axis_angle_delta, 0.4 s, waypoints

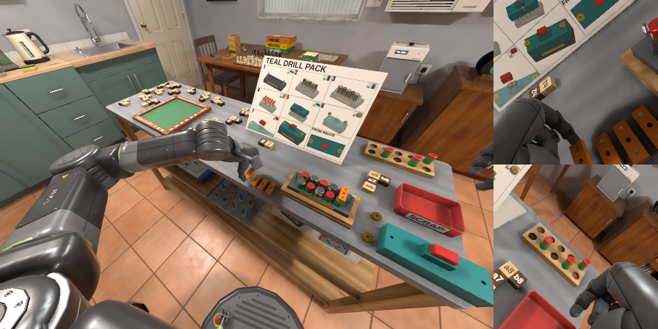R 461 -335 151, 0 0 -100, 98 -17 0, 14, tips 15 26 124, 15 66 125, 6 44 75, -10 40 66, -21 39 60. L 470 143 1, 0 0 -100, -95 30 0, 27, tips 17 -18 124, 16 -75 125, 6 -45 63, -10 -43 56, -22 -42 51. Base. Head 18 40. Camera 134 26 417, 64 24 -73, 31 -95 -4

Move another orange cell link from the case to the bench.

right position: 0.0 -0.1 0.0; rotation: -0.60 -0.05 -0.80 0.3; thumb: 0.0 0.1 -0.1; index: 0.0 0.0 0.0; middle: 0.0 0.0 0.0; ring: -0.1 0.0 -0.1; little: 0.1 0.0 0.0
left position: 0.0 0.0 -1.6; rotation: 0.35 -0.08 0.93 0.7; gripper: 1.2; thumb: 0.1 -1.9 -0.4; index: 0.2 2.0 -0.4; middle: 0.0 0.0 0.0; ring: 0.0 0.0 0.0; little: 0.1 0.1 0.1
base: 0.0 -0.1 0.1
